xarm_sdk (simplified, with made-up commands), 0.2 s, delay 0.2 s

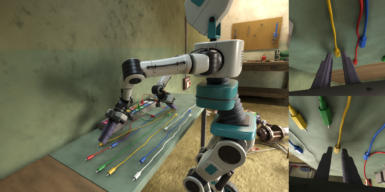R 359 -116 24, -15 -69 -70, 98 -22 0, 22. L 498 481 25, 12 70 -71, -99 17 0, 22. Base. Camera -111 942 450, 55 -79 -27, -83 -56 -7
right.set_servo_cartesian([359.0, -116.3, 24.5, 179.7, 45.3, 77.3])
right.set_gripper_position(149)
left.set_servo_cartesian([498.2, 480.7, 24.5, -179.9, 44.9, -99.7])
left.set_gripper_position(148)
base.move(0.0, 0.0, 0.0)

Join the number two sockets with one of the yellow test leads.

right.set_servo_cartesian([359.4, -116.9, 16.3, 179.7, 45.2, 77.3])
left.set_servo_cartesian([497.6, 480.6, 16.4, -179.5, 44.8, -99.8])
